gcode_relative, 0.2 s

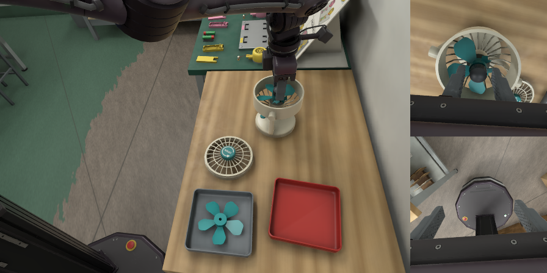R 375 21 935, 0 0 -100, 0 -100 0, 110. L 294 718 939, 0 0 -100, 58 -81 0, 41. Base. Camera 518 230 1436, -46 41 -79, 78 61 -14

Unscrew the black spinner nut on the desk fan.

T2 G91 G1 X-0.3 Y0.2 Z0.5 A0.2 B-0.4 C-25.5 S40.6
